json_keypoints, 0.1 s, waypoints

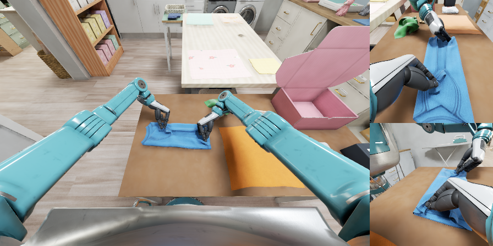R 422 -100 825, -73 0 -68, 0 100 0, 0, tips 8 46 124, 18 46 124, 6 45 62. L 495 112 835, -62 0 -79, -35 89 28, 0, tips 15 -40 125, 16 -53 126, 6 -45 63. Base. Head 0 54. Camera 137 0 1364, 58 0 -81, 0 -100 0
{"right": {"points": [509.9, -100.4, 906.7, 421.7, -109.9, 825.2, 421.8, -89.9, 825.2], "thumb": [7.9, 46.5, 123.5], "index": [17.5, 45.7, 123.8], "middle": [6.3, 45.3, 62.3]}, "left": {"points": [569.2, 112.1, 929.1, 491.4, 121.3, 837.7, 498.5, 103.5, 832.0], "thumb": [14.9, -40.4, 124.8], "index": [16.3, -53.0, 126.0], "middle": [6.2, -45.1, 62.5]}, "base": [0.0, 0.0, 0.000], "head": [-0.002, 0.949]}

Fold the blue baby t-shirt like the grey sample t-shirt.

{"right": {"points": [508.1, -99.4, 906.9, 420.0, -109.0, 825.4, 420.1, -89.0, 825.4], "thumb": [17.3, 65.8, 116.2], "index": [20.9, 29.4, 116.0], "middle": [6.4, 44.7, 62.7]}, "left": {"points": [566.9, 112.4, 928.5, 488.1, 120.8, 837.9, 495.1, 103.0, 832.3], "thumb": [17.7, -61.9, 116.1], "index": [21.1, -30.4, 116.4], "middle": [6.2, -44.9, 63.1]}, "base": [-0.5, -0.4, 0.000], "head": [-0.005, 0.947]}
